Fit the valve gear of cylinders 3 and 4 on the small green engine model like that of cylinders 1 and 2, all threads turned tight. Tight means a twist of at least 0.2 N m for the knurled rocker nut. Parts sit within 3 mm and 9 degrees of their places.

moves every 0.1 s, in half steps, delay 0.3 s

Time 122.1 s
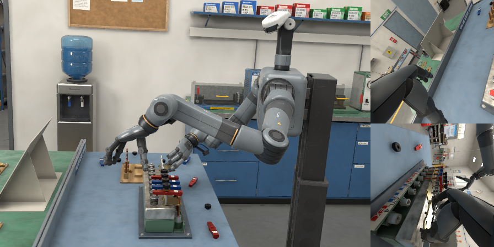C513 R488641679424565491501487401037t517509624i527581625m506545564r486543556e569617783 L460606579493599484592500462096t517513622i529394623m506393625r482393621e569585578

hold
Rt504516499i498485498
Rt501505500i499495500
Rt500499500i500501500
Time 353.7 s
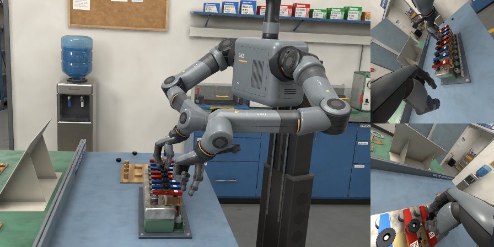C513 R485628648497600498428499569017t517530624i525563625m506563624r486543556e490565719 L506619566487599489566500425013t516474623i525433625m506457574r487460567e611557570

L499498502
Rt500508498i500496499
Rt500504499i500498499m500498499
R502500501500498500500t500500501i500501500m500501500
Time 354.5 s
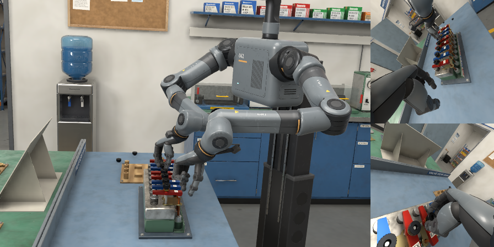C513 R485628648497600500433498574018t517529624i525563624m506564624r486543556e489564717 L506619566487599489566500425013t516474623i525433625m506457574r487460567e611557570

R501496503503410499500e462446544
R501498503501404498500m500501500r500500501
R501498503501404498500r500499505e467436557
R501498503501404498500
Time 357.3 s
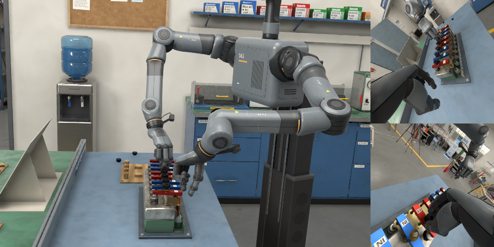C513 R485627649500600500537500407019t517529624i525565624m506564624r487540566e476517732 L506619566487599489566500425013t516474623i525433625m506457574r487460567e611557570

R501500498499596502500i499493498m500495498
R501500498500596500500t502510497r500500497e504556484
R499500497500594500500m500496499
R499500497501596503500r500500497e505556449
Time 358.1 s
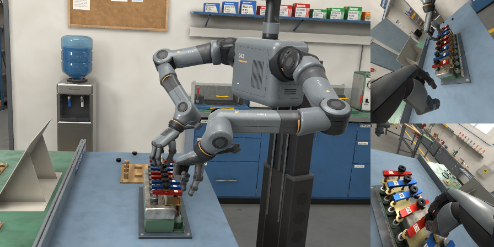C513 R485627649501600500413501451017t516530623i525564624m506564624r487541559e478541739 L506619566487599489566500425013t516474623i525433625m506457574r487460567e611557570

R498500499502596501500
R498500499499596502500r500501499e536554446
R498500499499588502500
R498498499502556501500e520520470
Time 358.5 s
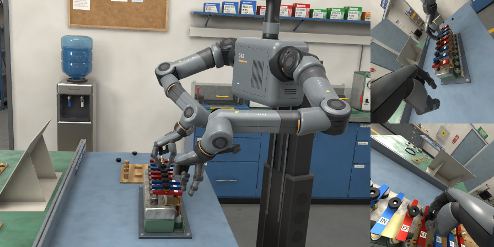C513 R485627649500600500402500520017t517530623i525564624m506564624r487541558e482554726 L506619566487599489566500425013t516474623i525433625m506457574r487460567e611557570

hold
R499500502
hold
Rt502509498i500496499m500498499
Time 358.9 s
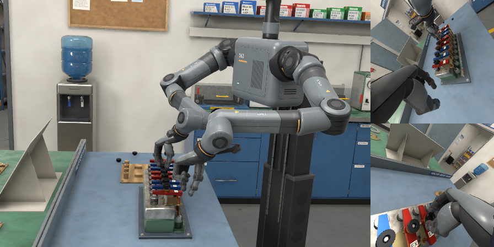C513 R485627648500600500431500572017t517530623i525564624m506564624r487542557e488563717 L506619566487599489566500425013t516474623i525433625m506457574r487460567e611557570

Rt500503500i500499500m500499500
R497498501500498500500t500499500i500501500m500501500
R499500502500496500500t500499500i500501500m500502500
R500500500500488500500t500499500i500502500m500502500
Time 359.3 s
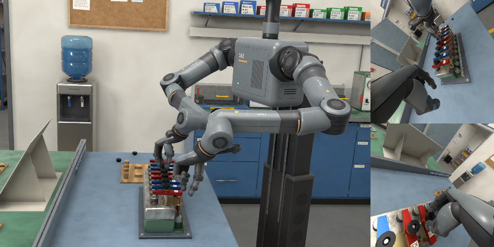C513 R485627648500600501431499573018t517530623i525564624m506564624r487542557e488562717 L506619566487599489566500425013t516474623i525433625m506457574r487460567e611557570

R500500500500456500500m500502500
R500500500500422500500
R501500503500406500500t500500499e462444548
R503500504498404499500
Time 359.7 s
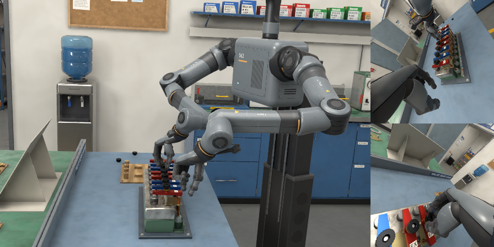C513 R485627648499600501425499566022t516528624i525566624m506566624r487542557e488562717 L506619566487599489566500425013t516474623i525433625m506457574r487460567e611557570

R501500503499404497500e470438559
R501498503501404498500
R501498503500404500500r500500501e484440559
R501500503498404499500
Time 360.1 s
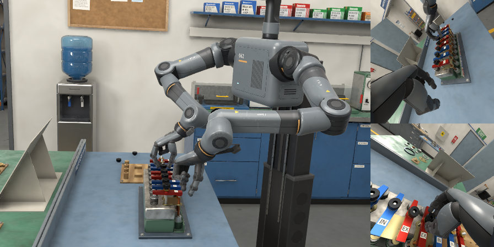C513 R485627648499600500400499503023t516527623i525567625m506567624r487542557e481552727 L506619566487599489566500425013t516474623i525433625m506457574r487460567e611557570

R500500500499404497500e494444553
R499500502499402497500t500499501m500501500r500499504
R499500502498404499500r500499505e497448523
R499500502498404499500i500501500r500498506
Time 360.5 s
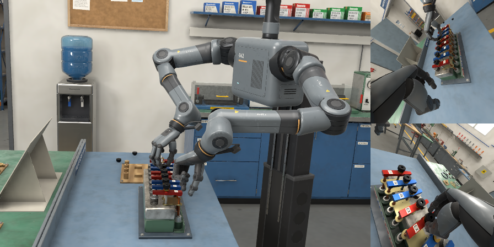C513 R485628649500600501423500436023t516527623i525567625m506567624r487542557e477539739 L506619566487599489566500425013t516474623i525433625m506457574r487460567e611557570

R497498501501404498500
R496498498501404498500
R497498496499404497500
R496498498501410498500r500500501e501464422
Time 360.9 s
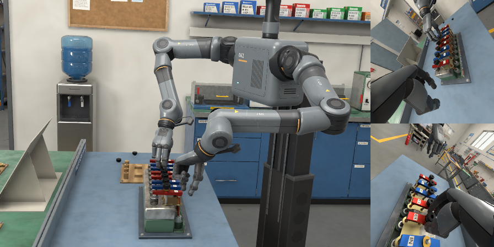C513 R485628649499600500485500401025t516526624i525568625m506568624r487540563e477527745 L506619566487599489566500425013t516474623i525433625m506457574r487460567e611557570

R497498501500444500500
R499500502501480498500t501499500r500500502
hold
hold
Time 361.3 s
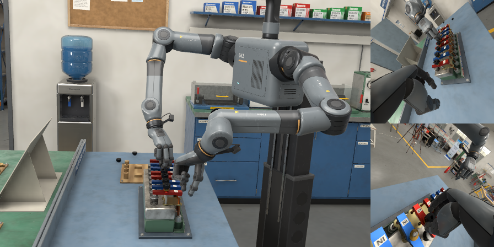C513 R485628649499600500549501413025t516526624i525568625m506568624r487540565e476516731 L506619566487599489566500425013t516474623i525433625m506457574r487460567e611557570

R500500500500502500500t500503500i500497500m500498500
R499500497500504500500t500505500i500495500m500496500
R499500497500506500500t500505500
R500500500500516500500t500504500i500499500m500496500
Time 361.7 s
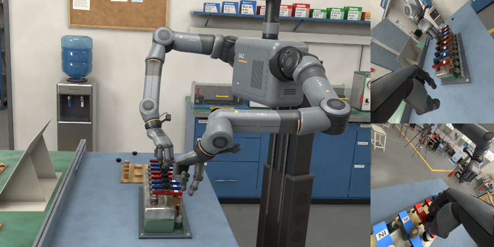C513 R485627649500600500552500415026t517526624i525568625m506568624r487540566e476516729 L506619566487599489566500425013t516474623i525433625m506457574r487460567e611557570

R500500500500546500500t500502499i500499499m500499500
R500500500500578500500t501507498i500496499m500498499r500500499
R502500501500592500500t501512496i500494498m500497498r500500497
R502500501499596502500
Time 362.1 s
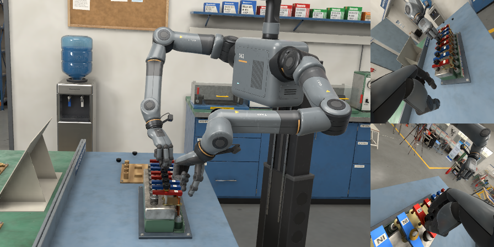C513 R485627649500600500543500410019t517529624i525565625m506564625r487540566e476516730 L506619566487599489566500425013t516474623i525433625m506457574r487460567e611557570

R502500501499596502500i499493498m500496498r500500497
R501500498499596502500r500500497e507564513
R499500497499596502500t502510498m500495499
R499500497499596502500r500500497e504554466
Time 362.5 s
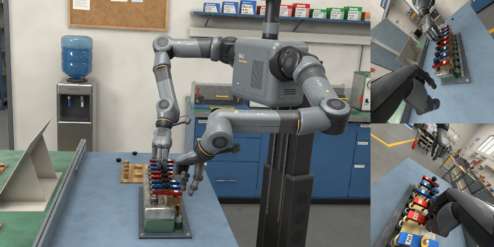C513 R485628649500600501475501403018t516531623i525565624m506565624r487540564e476525743 L506619566487599489566500425013t516474623i525433625m506457574r487460567e611557570

R499500497500596500500
R499500497500596500500t502511497r500501497e510556440
R499500497501596503500
R499500497501596503500e522560435
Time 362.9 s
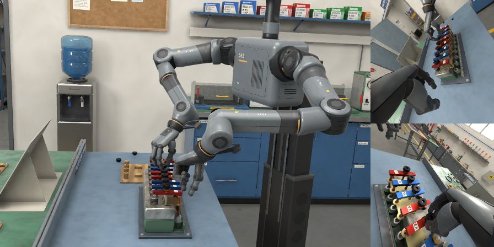C513 R485627649500600500418500443017t517530623i525564624m506564624r487540560e478538742 L506619566487599489566500425013t516474623i525433625m506457574r487460567e611557570

R498500499502596501500r500501499
R498500499502596501500e531556442
R498500499502596501500
R498500499500588500500r500501499e533540452
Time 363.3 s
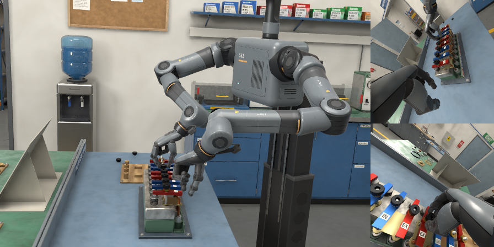C513 R485627649500600500401500511017t517530623i525564624m506564624r487541558e481551730 L506619566487599489566500425013t516474623i525433625m506457574r487460567e611557570

R498500499500556500500
hold
Rt502509498i500495499m500497499
Rt502508498m500498499
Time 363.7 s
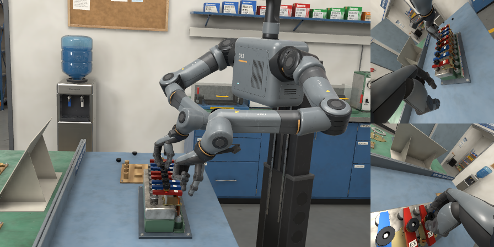C513 R485627648500600500429500570017t517530623i525564624m506564624r486542557e488562718 L506619566487599489566500425013t516474623i525433625m506457574r487460567e611557570

Rt501506498i500497499
Rt500502500i500499500m500499500
R499500502500498500500t499500500i500501500m500501500
R500500500500496500500t500499500i500501500
R500500500500488500500t500499500i500502500m500502500
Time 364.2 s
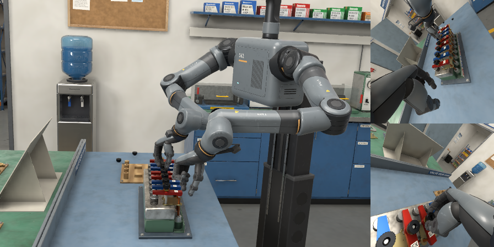C513 R485627648500600500431500573018t517529623i525564624m506564624r486543557e489563717 L506619566487599489566500425013t516474623i525433625m506457574r487460567e611557570

R500500500500456500500t500498500i500502500m500502500e479474519
R499500502500422500500m500502500
R501500503500408500500r500500501e463444546
R503500504500404500500r500499505
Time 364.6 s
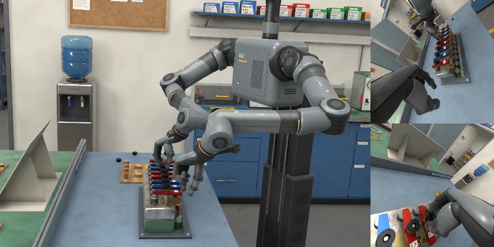C513 R485627648500600500425500566022t516528624i525566625m506566624r486543557e488562718 L506619566487599489566500425013t516474623i525433625m506457574r487460567e611557570

R501498503500404500500
R502498501500404500500r500498506e477440560
R502500501498404499500r500499505
R499500502499404497500r500499504e488440563
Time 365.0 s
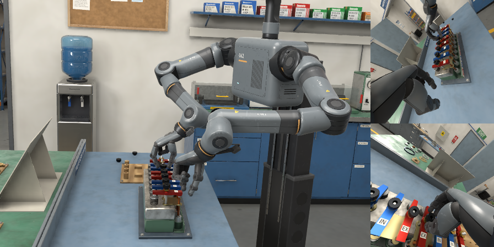C513 R485628649499600501400499503024t516526624i525567625m506567624r487542559e481552727 L506619566487599489566500425013t516474623i525433625m506457574r487460567e611557570

R499500502499404497500
R499498502498404499500r500500502e496444543
R499500502498404499500
R497500501501404498500
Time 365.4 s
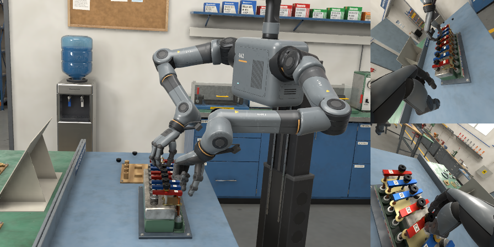C513 R485628649500600501423500436024t516526624i525567625m506567624r487540565e477539740 L506619566487599489566500425013t516474623i525433625m506457574r487460567e611557570

R496500500501404498500
R496498498498404499500
R497498496499404497500
R496498498501410498500e500460420
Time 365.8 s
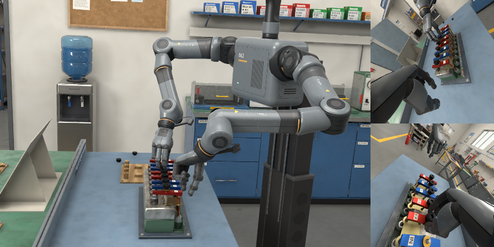C513 R485628649499600501485501401025t516526624i525568625m506567625r487540567e477527745 L506619566487599489566500425013t516474623i525433625m506457574r487460567e611557570

R498498499501444498500m500501500
hold
hold
hold
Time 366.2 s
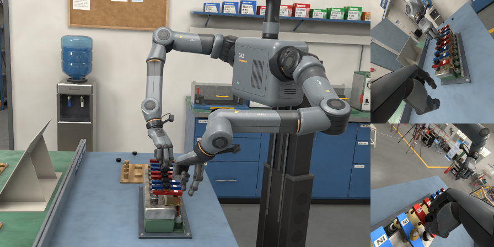C513 R485628649499600500550500413024t516526624i525568625m506567624r487540567e476516731 L506619566487599489566500425013t516474623i525433625m506457574r487460567e611557570

Rt501503500i500497500m500498500
R499500497500504500500t501506500i500495500m500496500
R499500497500508500500i500495500m500495500
R498500499500516500500t500501500i500501500m500495500
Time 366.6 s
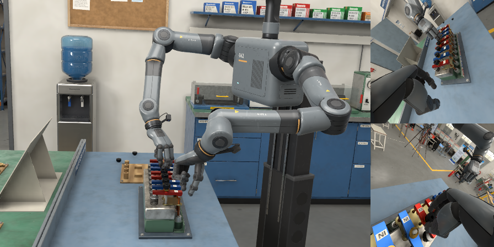C513 R485628649500600500552500415025t516526624i525567625m506568624r487540567e476516729 L506619566487599489566500425013t516474623i525433625m506457574r487460567e611557570

R500500500500546500500t500504498i500498499m500500499
R502500501500578500500t501509497i500495498m500499498r500500497
R504500502500592500500t501514496i499493498m500498498
R502500501499596502500t502512497i500494499m500496499r500500497
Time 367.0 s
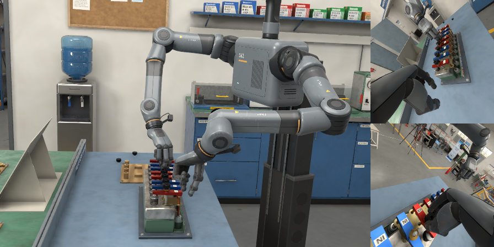C513 R485628649500600500543500410019t517529624i525565625m506563625r487540567e476516730 L506619566487599489566500425013t516474623i525433625m506457574r487460567e611557570

R502500501499596502500r500500497e508566542
R501500498500596500500r500500497
R502500496500596500500i499492498r500500497
R501500498499596502500r500500497e505558467
